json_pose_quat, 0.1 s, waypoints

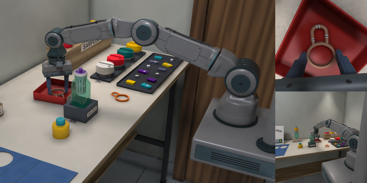R 765 87 16, -1 1 -100, 73 69 0, 57. Base. Camera -27 1347 746, 30 -85 -44, -93 -36 6
{"arm": {"position": [0.765, 0.087, 0.016], "rotation": [0.004, -0.396, -0.918, -0.003], "gripper": 0.057}, "base": [0.000, 0.000, 0.000]}

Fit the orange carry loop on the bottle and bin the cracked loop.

{"arm": {"position": [0.765, 0.086, 0.016], "rotation": [0.003, -0.394, -0.919, -0.003], "gripper": 0.076}}
